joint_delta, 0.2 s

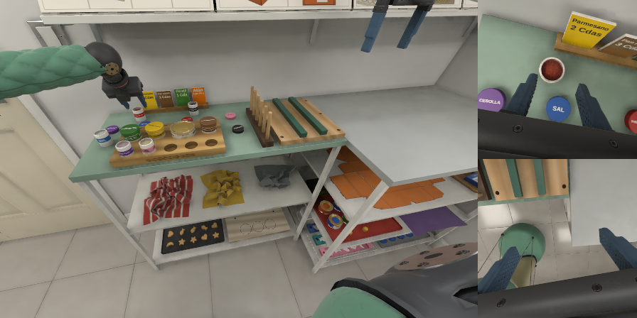R joints 16 119 5 115 124 -96 24, 505 -542 309, 0 0 -100, 0 -100 0, 110. L joints 102 38 -98 99 75 -70 56, 904 121 81, 49 -7 -87, -14 -99 0, 54. Torso joints 481. Base. Camera 138 -31 397, 70 -25 -67, -34 -94 0

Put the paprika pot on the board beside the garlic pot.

R502499498501499500501500 L492491498468497513480500 T501 B500500500
